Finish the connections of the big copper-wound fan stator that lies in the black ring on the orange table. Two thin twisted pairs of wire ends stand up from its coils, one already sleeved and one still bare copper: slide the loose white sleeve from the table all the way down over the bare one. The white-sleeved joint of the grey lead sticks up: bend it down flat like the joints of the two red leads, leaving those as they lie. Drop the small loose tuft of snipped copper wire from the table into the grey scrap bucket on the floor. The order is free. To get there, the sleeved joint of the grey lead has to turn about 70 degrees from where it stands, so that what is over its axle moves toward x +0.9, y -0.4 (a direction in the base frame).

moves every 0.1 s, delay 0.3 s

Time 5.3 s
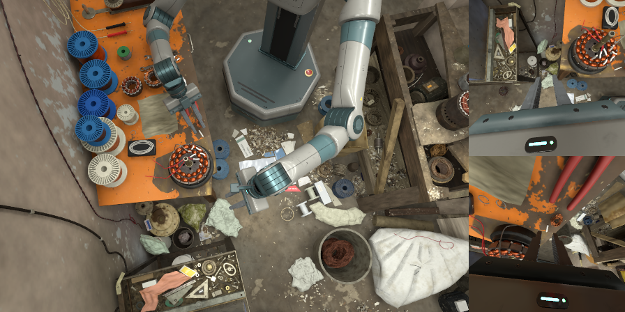C577 R463781345532581451584500554028e423761454 L493753272457589486469500595030e584724331

R501498501 L500498502
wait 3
R501500500500500500485
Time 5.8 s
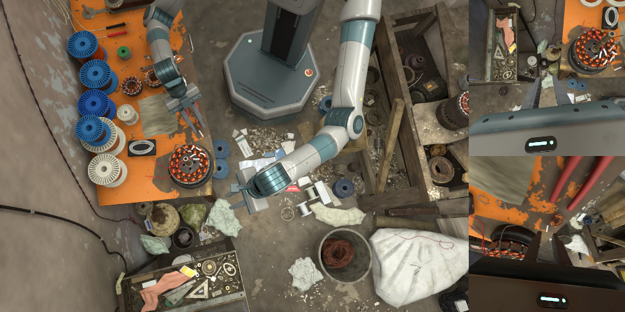C577 R463781345532581451584500554028e423761454 L493753272457589486469500595030e584724331

R504505495
R507511490
R506516491
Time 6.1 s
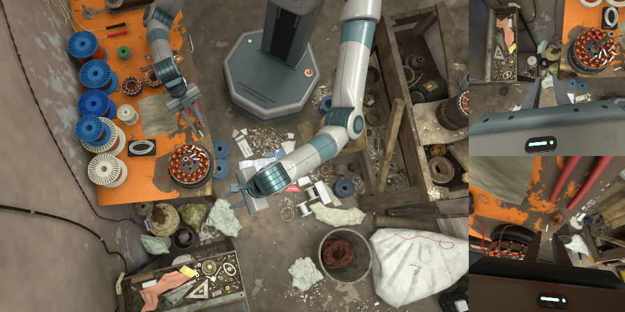C577 R463781345532581451584500554028e423761453 L493753272457589486469500595030e584724331

R503518495 L501499501
R500513501
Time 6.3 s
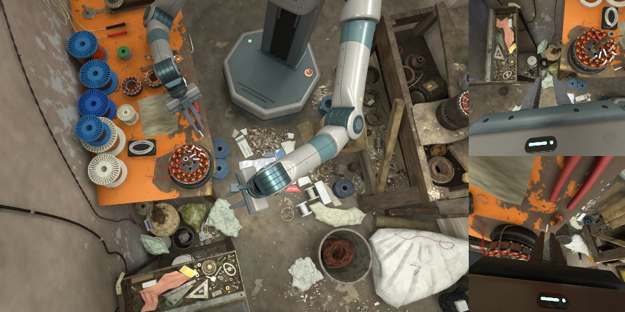C577 R464781344532581451584500554013e423761453 L493753272457589486469500595030e584724331

R499507503
R497503505
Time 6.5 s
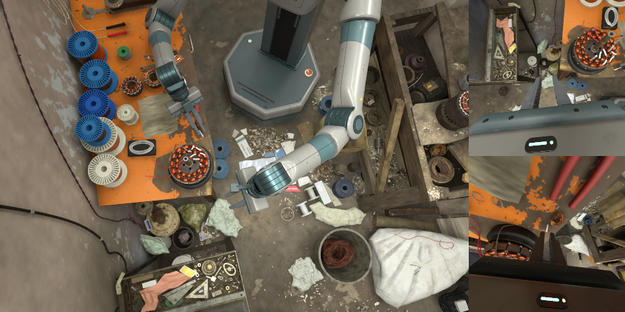C577 R465784342532581451584500555013e425761452 L493753272457589486469500595030e584724331

R497501505
R497501505
